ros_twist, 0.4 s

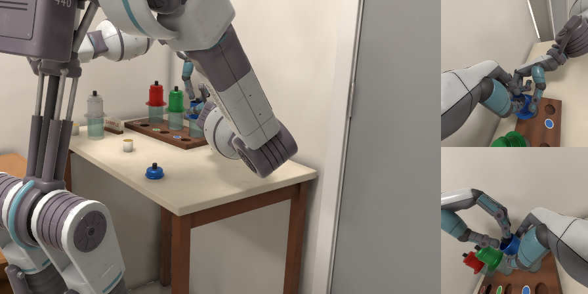R 797 211 113, 33 91 -25, 94 -34 0, 30, tips 22 22 153, 23 90 155, 9 56 79. L 796 219 166, -2 1 -100, -41 91 2, 16, tips 21 -40 153, 34 -76 154, 9 -76 155. Base. Camera -803 -813 581, 82 48 -30, 51 -86 4

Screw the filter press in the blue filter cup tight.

right_twist: {linear: {x: 0.000, y: 0.000, z: 0.000}, angular: {x: 0.00, y: 0.00, z: 0.00}}
right_gripper: {position: 0.015}
right_thumb: {thumb_x: 0.000, thumb_y: 0.000, thumb_z: 0.000}
right_index: {index_x: 0.000, index_y: 0.000, index_z: 0.000}
right_middle: {middle_x: 0.000, middle_y: 0.000, middle_z: 0.000}
left_twist: {linear: {x: -0.001, y: 0.001, z: 0.001}, angular: {x: 0.02, y: 0.00, z: 1.73}}
left_gripper: {position: 0.015}
left_thumb: {thumb_x: 0.000, thumb_y: 0.000, thumb_z: 0.000}
left_index: {index_x: 0.000, index_y: 0.000, index_z: 0.000}
left_middle: {middle_x: 0.000, middle_y: 0.000, middle_z: 0.000}
cmd_vel: {linear: {x: 0.000, y: 0.000}, angular: {z: 0.000}}
